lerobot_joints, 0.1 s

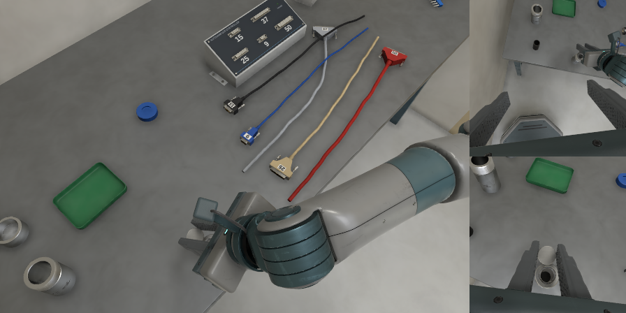R joints 47 39 -61 113 -152 81 58, 671 -191 911, 60 4 -80, 8 -100 0, 29. L joints 165 3 -147 136 122 -14 -88, 465 39 1217, 38 -19 -90, 9 -97 24, 128. Torso joints 782. Camera 515 -87 1475, 28 -42 -86, -83 -55 0
{"right_j1.pos": 46.6, "right_j2.pos": 38.8, "right_j3.pos": -60.8, "right_j4.pos": 113.4, "right_j5.pos": -152.1, "right_j6.pos": 81.2, "right_j7.pos": 57.7, "right_grip.pos": 22, "left_j1.pos": 165.4, "left_j2.pos": 3.0, "left_j3.pos": -146.6, "left_j4.pos": 135.6, "left_j5.pos": 122.1, "left_j6.pos": -13.9, "left_j7.pos": -88.1, "left_grip.pos": 100, "t1.pos": 781.8}

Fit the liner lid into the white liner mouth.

{"right_j1.pos": 46.9, "right_j2.pos": 38.7, "right_j3.pos": -60.7, "right_j4.pos": 113.6, "right_j5.pos": -151.0, "right_j6.pos": 82.5, "right_j7.pos": 58.0, "right_grip.pos": 15, "left_j1.pos": 165.4, "left_j2.pos": 3.0, "left_j3.pos": -146.6, "left_j4.pos": 135.6, "left_j5.pos": 122.0, "left_j6.pos": -13.8, "left_j7.pos": -88.1, "left_grip.pos": 100, "t1.pos": 781.8}
